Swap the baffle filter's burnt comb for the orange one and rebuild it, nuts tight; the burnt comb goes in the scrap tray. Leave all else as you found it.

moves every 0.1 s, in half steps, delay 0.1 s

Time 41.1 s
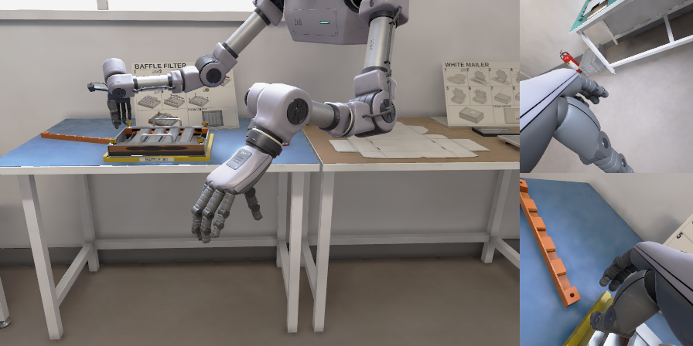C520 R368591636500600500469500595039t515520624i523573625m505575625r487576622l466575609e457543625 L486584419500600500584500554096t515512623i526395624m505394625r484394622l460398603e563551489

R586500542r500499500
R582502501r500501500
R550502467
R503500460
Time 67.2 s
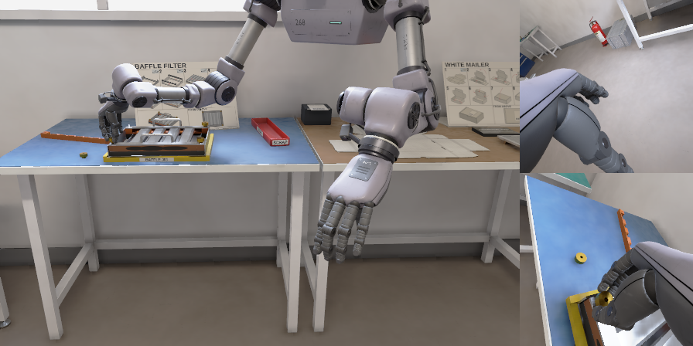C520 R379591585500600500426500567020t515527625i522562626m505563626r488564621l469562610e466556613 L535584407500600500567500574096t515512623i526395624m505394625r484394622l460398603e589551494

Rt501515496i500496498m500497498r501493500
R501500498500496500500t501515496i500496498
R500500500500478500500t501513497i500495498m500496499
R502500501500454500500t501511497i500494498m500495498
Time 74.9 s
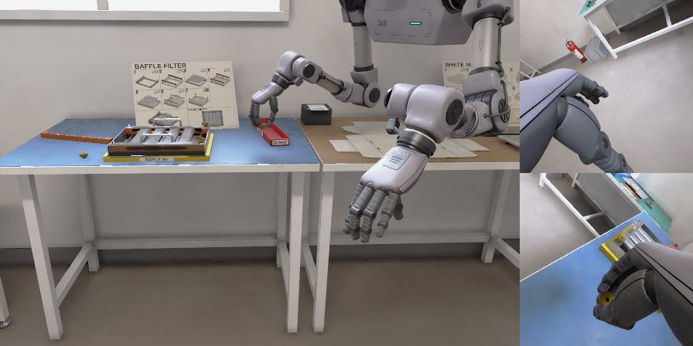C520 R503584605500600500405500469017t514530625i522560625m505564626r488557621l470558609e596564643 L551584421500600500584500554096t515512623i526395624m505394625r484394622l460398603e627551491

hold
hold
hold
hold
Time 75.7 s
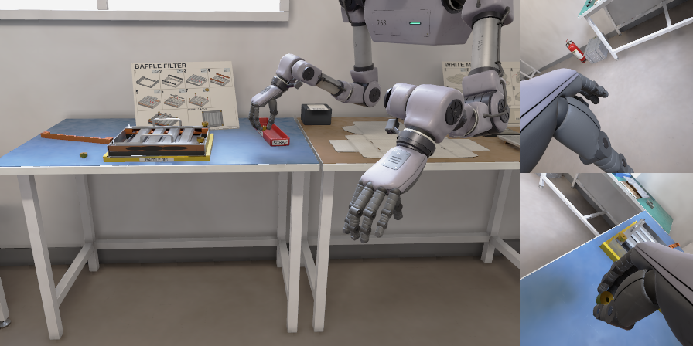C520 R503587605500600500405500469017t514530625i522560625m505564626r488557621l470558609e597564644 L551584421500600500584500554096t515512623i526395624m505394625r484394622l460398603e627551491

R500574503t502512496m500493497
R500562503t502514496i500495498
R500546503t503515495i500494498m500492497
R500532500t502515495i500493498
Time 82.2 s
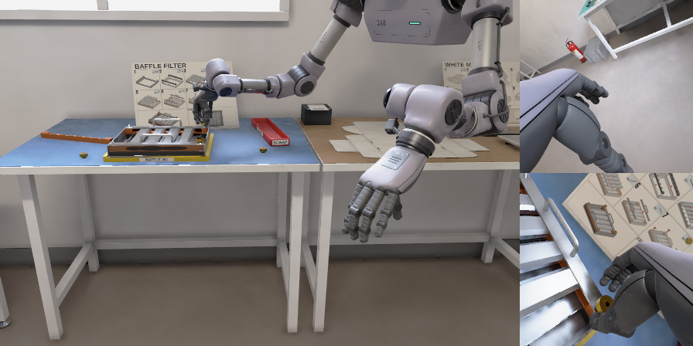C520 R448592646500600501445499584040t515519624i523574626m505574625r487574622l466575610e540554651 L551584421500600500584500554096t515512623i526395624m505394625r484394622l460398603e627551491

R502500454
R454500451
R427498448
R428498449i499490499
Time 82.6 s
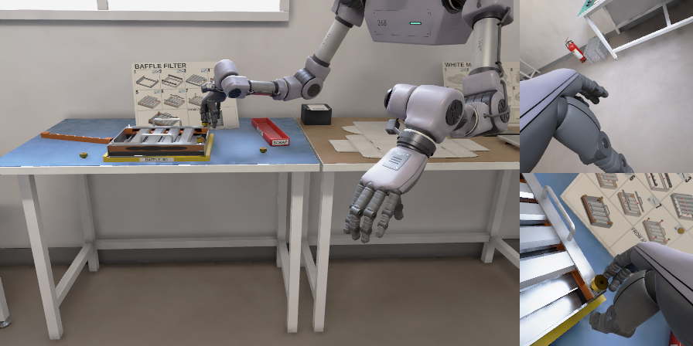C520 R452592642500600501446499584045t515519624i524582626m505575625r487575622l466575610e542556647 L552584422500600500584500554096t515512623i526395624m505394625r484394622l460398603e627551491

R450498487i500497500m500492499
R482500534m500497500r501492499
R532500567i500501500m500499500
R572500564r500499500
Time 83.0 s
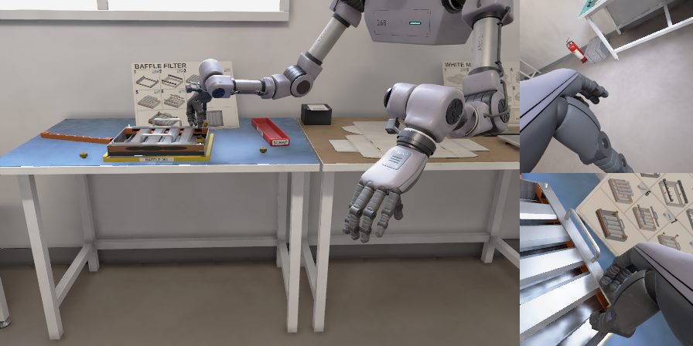C520 R441592639500600500445500584040t515519624i523574625m505574625r487575622l466575610e534553641 L551584420500600500584500555096t515512623i526395624m505394625r484394622l460398603e627551491

R579502522
R556502479r500501500
R502500454
R454498451
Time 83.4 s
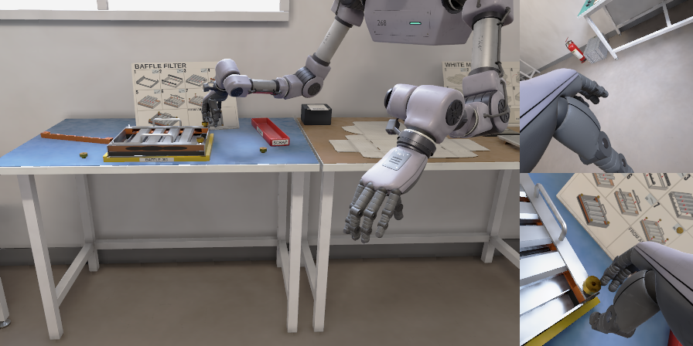C520 R455592645500600501445499584040t515519624i523574625m505574625r487574622l466575610e545556653 L552584421500600500584500555096t515512623i526395624m505394625r484394622l460398603e627551491

R427496448
R427498448i499490499
R451500486i500497500
R480500533r501493499
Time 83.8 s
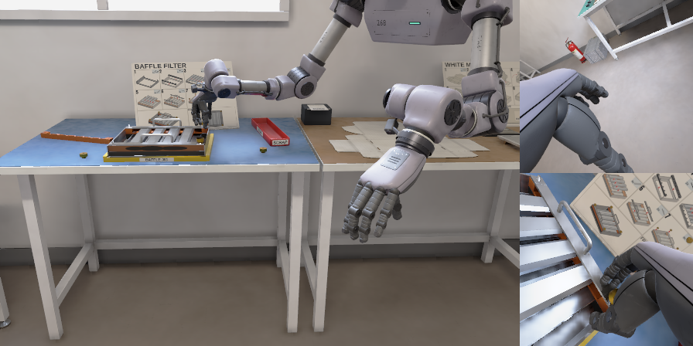C520 R444592637500600501446499584041t515519624i523574625m505576625r486581622l466575610e536554640 L551584421500600500584500554096t515512623i526395624m505394625r484394622l460398603e627551491

R531500566
R570500563i500501500
R579502522
R556502479
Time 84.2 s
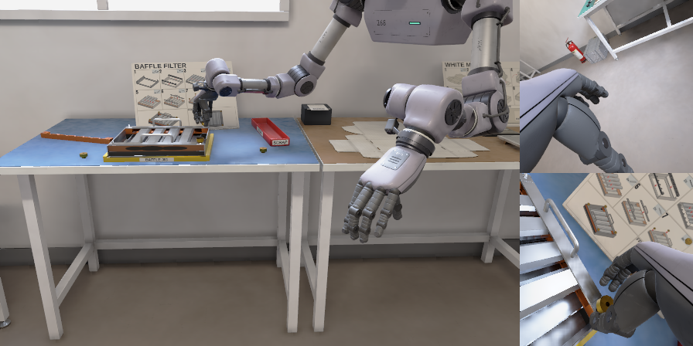C520 R448592646500600501445499584040t515519624i523574625m505574625r487574621l466575610e540554651 L551584421500600500584500554096t515512623i526395624m505394625r484394622l460398603e627551491

R502500454
R454498451
R427496448i499495500
R427498448i499490499
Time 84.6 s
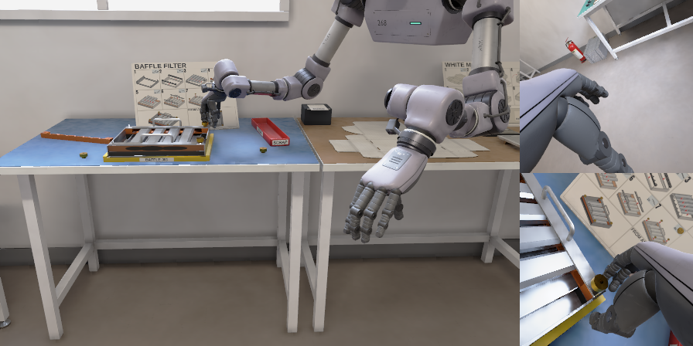C520 R452592642500600501446499584044t515519624i524582626m505574625r487574621l466575610e542556647 L552584422500600500584500554096t515512623i526395624m505394625r484394622l460398603e627551491

R449500484i500496500
R482500534i500499500
R532500567i500501500r500497500
R570500563
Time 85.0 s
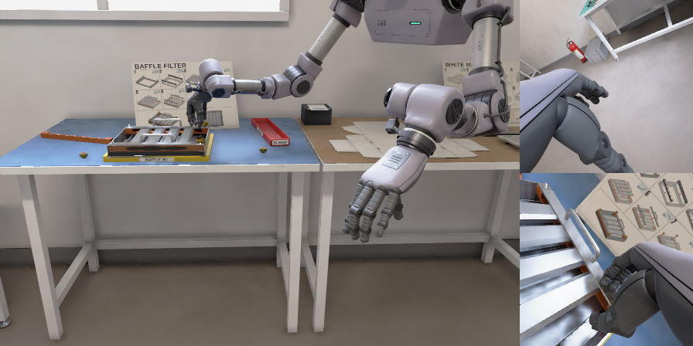C520 R441592639500600500445500584040t515519624i523573625m505574625r487575621l466575610e534553641 L551584420500600500584500555096t515512623i526395624m505394625r484394622l460398603e627551491

R579502522i500501500r500500501
R554502478r500501500
R499500454
R454498451
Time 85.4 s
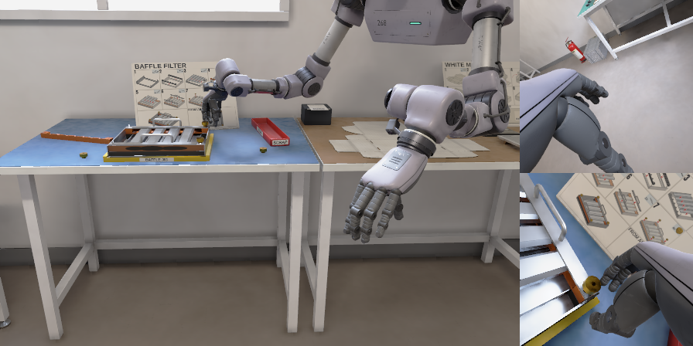C520 R455592645500600500445499584040t515519624i523574625m505574625r487574622l466575610e545556653 L552584421500600500584500555096t515512623i526395624m505394625r484394622l460398603e627551491

R428496446
R428498449i499490499
R451500486i500497500
R480500533r501492499
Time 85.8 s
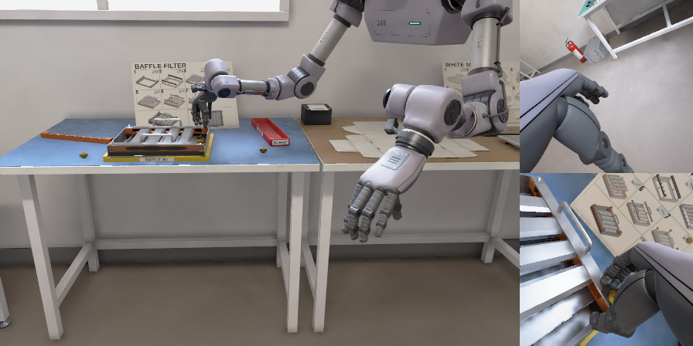C520 R444592637500600501446499584041t515519624i523574625m505576625r486581622l466575610e536554640 L551584421500600500584500554096t515512623i526395624m505394625r484394622l460398603e627551491

R532500567i500501500
R572500564r500499500
R577502520
R554502478
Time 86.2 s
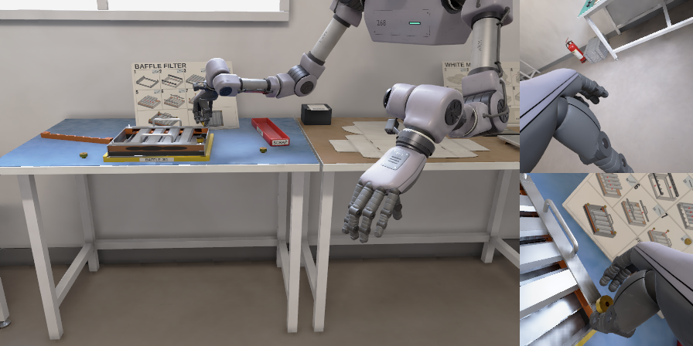C520 R448591646500600501445499584040t515519624i523574625m505574625r487574621l466575610e540554651 L551584421500600500584500554096t515512623i526395624m505394625r484394622l460398603e627551491

R502500454
R454498451
R428496446
R427498448i499491499
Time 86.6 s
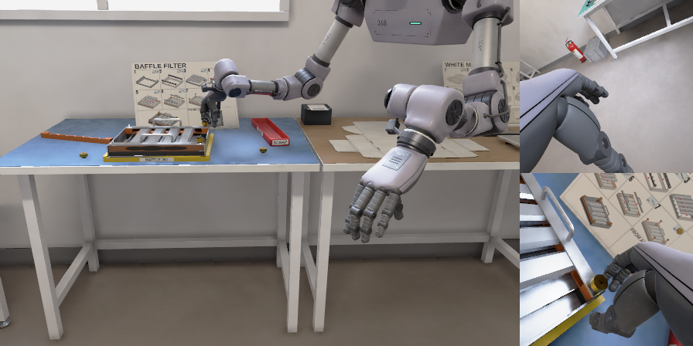C520 R452592642500600501446499584044t515519624i524582626m505574625r487574621l466575610e542556647 L552584422500600500584500554096t515512623i526395624m505394625r484394622l460398603e627551491

R452500487i500497500
R482500534
R531500566i500501500r500497500
R566500565i500501500
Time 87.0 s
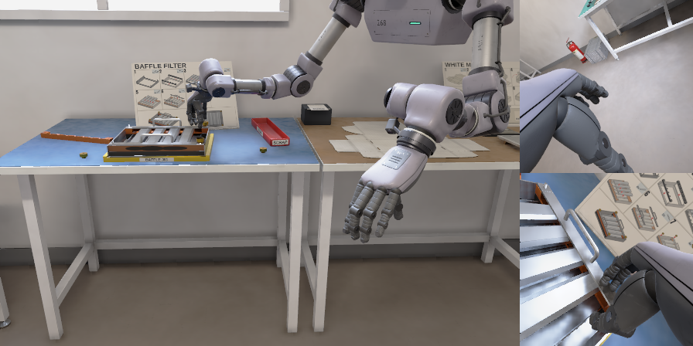C520 R441591639500600500445500584040t515519624i523573625m505574625r487575622l466575610e534553642 L551584420500600500584500555096t515512623i526395624m505394625r484394622l460398603e627551491

R555502536
R522502511
Rr500501500
hold
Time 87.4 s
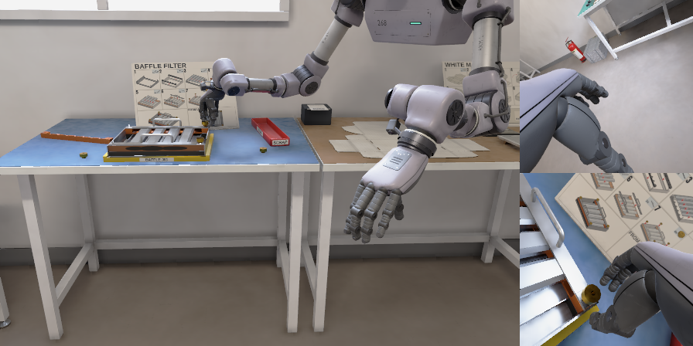C520 R451592648500600500445500584040t515519624i523574625m505574625r487574622l466575610e542554655 L552584421500600500584500555096t515512623i526395624m505394625r484394622l460398603e627551491

hold
hold
R520500483
R534498465
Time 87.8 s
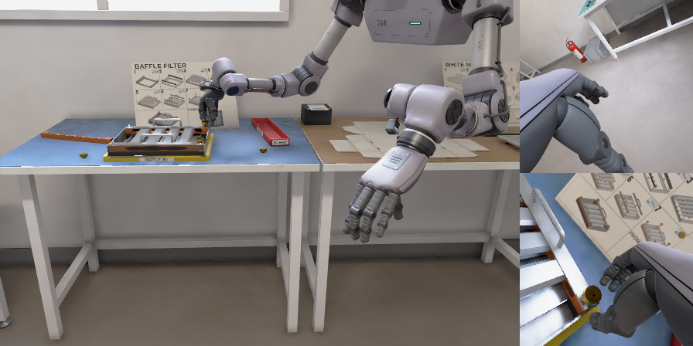C520 R451592648500600500445500584040t515519624i523574625m505574625r487575622l466575610e542554655 L552584421500600500584500554096t515512623i526395624m505394625r484394622l460398603e627551491

R505500456
R459500454
R427498448i499495500
R427498448i499490499
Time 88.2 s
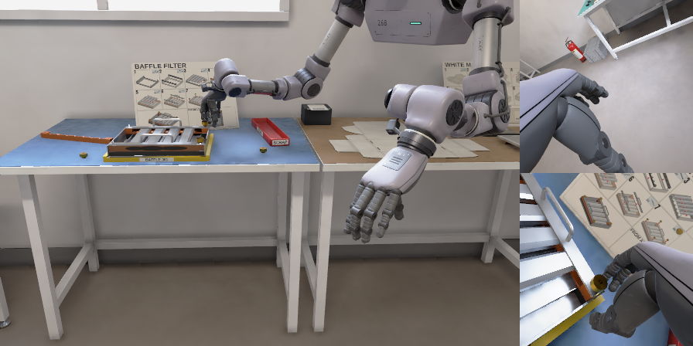C520 R452591642500600501446499584044t515519624i524582626m505574625r487575622l466575610e542556647 L552585422500600500584500554096t515512623i526395624m505394625r484394622l460398603e627551491

R451500488i500497500
R484502535r501492499
R533500570i500501500
R572500564r500499500
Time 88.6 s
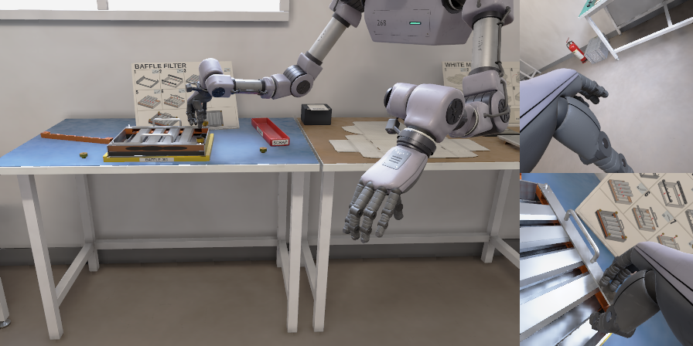C520 R441591639500600500445500584040t515519624i523574625m505574625r487575622l466575610e534553641 L551584420500600500584500555096t515512623i526395624m505394625r484394622l460398603e627551491

R576502522
R554502481
R516500465
R484498471
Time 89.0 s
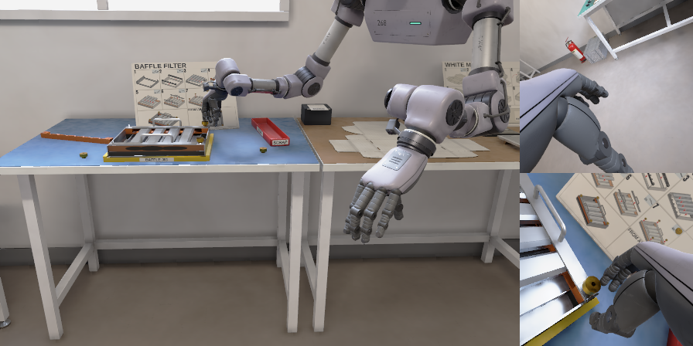C520 R455591645500600500445499584040t515519624i523574625m505574625r487574622l466575610e545556654 L552584421500600500584500555096t515512623i526395624m505394625r484394622l460398603e627551491

R466498475
R460498473i499494500
R463500492
R471500518i499491500
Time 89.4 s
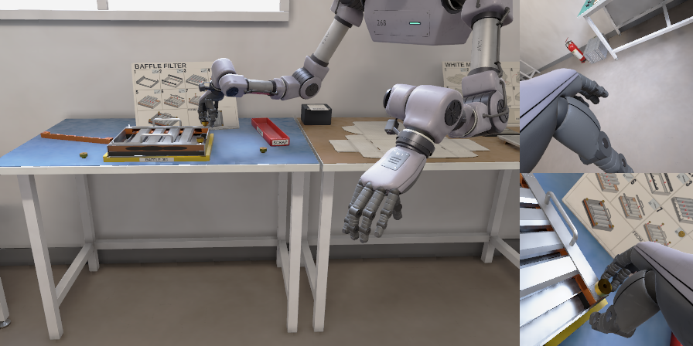C520 R451591641500600501446499584045t515519624i523580626m505577626r487574622l466575610e541556647 L551584422500600500584500554096t515512623i526395624m505394625r484394622l460398603e627551491

R486500525
R501498516i500501500
R507500508
R504502501
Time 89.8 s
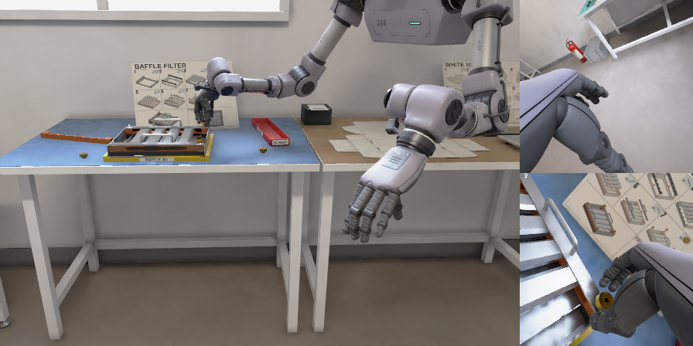C520 R447591645500600500445500584039t515519624i523572626m505574625r487574622l466575610e539554649 L551584421500600500584500555096t515512623i526395624m505394625r484394622l460398603e627551491

hold
hold
Rt500501500i500498500m500499500r500498500l500499500
Rt500504500i499494500m500495500r500495500l501496500
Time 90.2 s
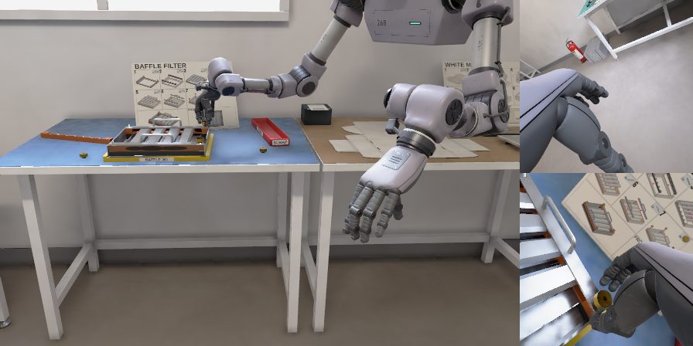C520 R448591645500600500445500584040t515519624i523574626m505574625r487574622l466575610e539554650 L551584421500600500584500554096t515512623i526395624m505394625r484394622l460398603e627551491

hold
Rt500504500i499494500m500495500r500495500l501496500
Rt500503500i499494500m500495500r500495500l501496500
Rt500503500i499494500m500495500r500495500l501495500
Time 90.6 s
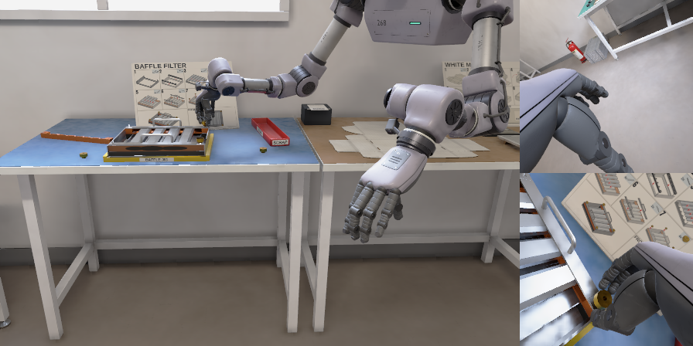C520 R448591645500600500445500584030t515523624i522567626m505568625r487568622l467570610e539554650 L551584421500600500584500554096t515512623i526395624m505394625r484394622l460398603e627551491

Rt500503500i499494499m500495500r500495500l501495500
Rt500504500i500498499m500495500r500495500l501494500
Rt500504500m500495500r500495500l501494500
Rt500501500m500495500r500495500l501494500
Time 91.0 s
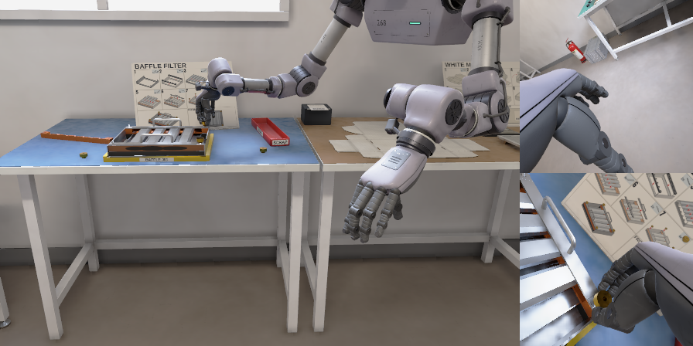C520 R448591645500600500445500584022t515526624i522563625m505563625r488562622l468564610e539554650 L551584421500600500584500554096t515512623i526395624m505394625r484394622l460398603e627551491

Rt500503499i500497499m500499499r500496500
Rt500510497i499494498m500498498
Rt501516496i499491498m500497498
Rt501516496m500495498
